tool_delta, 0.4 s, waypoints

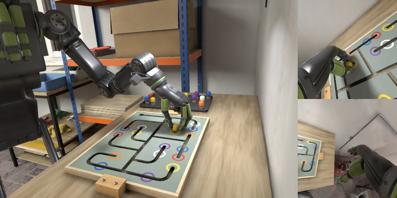R -235 17 369, 0 100 0, 63 0 -78, 96, tips 15 -12 123, 21 106 124, 4 106 125, -13 107 122, -28 104 102. L 64 292 610, 0 100 1, -91 -1 41, 14, tips 15 -32 124, 24 -60 125, 5 -62 125, -10 -43 56, -22 -42 51. Base. Camera 329, -2 31 95, 100 8 0

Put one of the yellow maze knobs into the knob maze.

R500500500500500500500 L513500500501499501487t501490497i499504499m501506498r500500500l501501500 B500500500
